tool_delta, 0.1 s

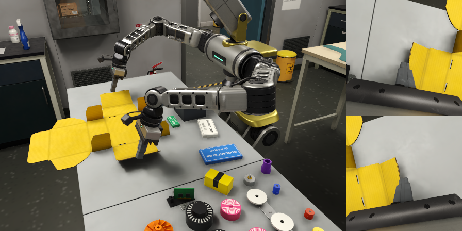R -310 561 1212, -32 94 -12, -34 0 94, 0. L -123 561 700, -32 94 -12, -35 1 94, 0. Base. Camera 623, -1 51 86, 100 2 0

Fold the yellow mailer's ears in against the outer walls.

R501510496500500500500 L502490495499500500500 B500500500
